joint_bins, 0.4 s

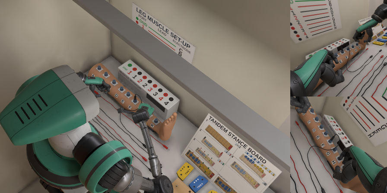R joints 31 29 -58 113 21 -69 34, 415 14 983, 4 4 -100, 86 51 5, 11, tips 18 28 106, 18 66 108, 6 43 74, -10 40 66, -21 39 60. L joints -24 23 21 120 75 -66 -24, 352 243 998, 5 -51 -86, -91 33 -24, 12, tips 18 -28 107, 17 -66 108, 6 -44 74, -10 -40 66, -21 -39 59. Torso joints 417. Base. Camera -256 -584 2420, 44 38 -81, 71 -70 6

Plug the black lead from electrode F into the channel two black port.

85 152 135 140 81 130 180 30 128 128 128 128 128 128 128 128 128 128 128 128 128 128 128 128 128 128 128 128 128 128 31 128 128 128 128 128 128 128 128 128 128 128 128 128 128 128 128 128 128 128
